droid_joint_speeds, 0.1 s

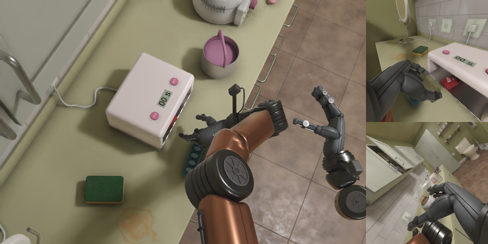R joints 49 81 44 135 -34 -90 26, 489 -76 1133, 75 64 16, 66 -75 -8, 81, tips 13 -10 103, 18 89 104, 3 90 105, -11 90 102. L joints 5 95 33 61 68 -101 28, 571 149 915, 60 43 -68, 59 -80 1, 36, tips 13 -6 105, 12 -72 105, 5 -37 62, -8 -34 55. Torso joints 272. Camera 184 298 1934, 36 -12 -92, -20 -98 5

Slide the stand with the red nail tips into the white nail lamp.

[-0.01, -0.01, 0.02, 0.01, 0.02, 0.00, -0.01, 0.00, 0.000, 0.000, 0.000, 0.000, 0.000, 0.000, 0.000, 0.000, 0.000, 0.000, 0.000, 0.000, -0.01, -0.13, 0.30, 0.46, 0.07, -0.46, 0.22, 0.56, 0.000, 0.000, 0.000, 0.000, 0.000, 0.000, 0.000, 0.000, 0.000, 0.000, 0.000, 0.000, -0.006]
